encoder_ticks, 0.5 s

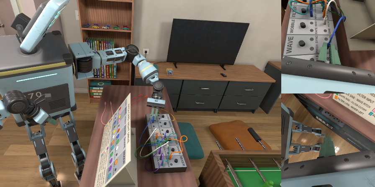R joints 99 31 -78 131 -86 69 -9, 288 8 186, -16 50 -85, 95 30 0, 0. L joints 93 98 -103 93 153 -41 -90, 405 533 73, 57 -53 -63, -68 -74 0, 9. Torso joints 469. Base. Camera 1005 -9 781, -68 48 -55, 54 84 7
3176,2400,1161,3536,1066,2838,1943,0,3111,3168,874,3108,3786,1578,1025,9,469,0,0,2048

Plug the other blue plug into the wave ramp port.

3177,2397,1161,3531,1067,2839,1942,0,3105,3154,860,3091,3797,1582,1009,0,468,0,0,2048
